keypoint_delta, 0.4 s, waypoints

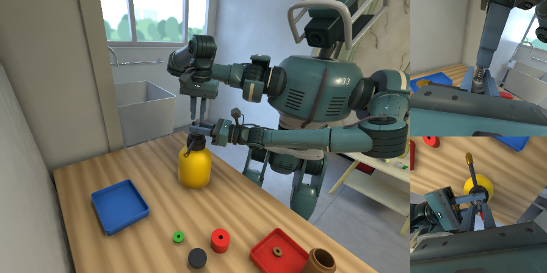R -6 259 585, -1 100 -1, -97 0 24, 18. L -15 301 588, -97 0 24, 24 0 97, 23. Base. Camera 534, 4 50 87, 100 -7 0

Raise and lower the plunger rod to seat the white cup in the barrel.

R500506500494500502506500498 L500499500499500495502500506 B500500500
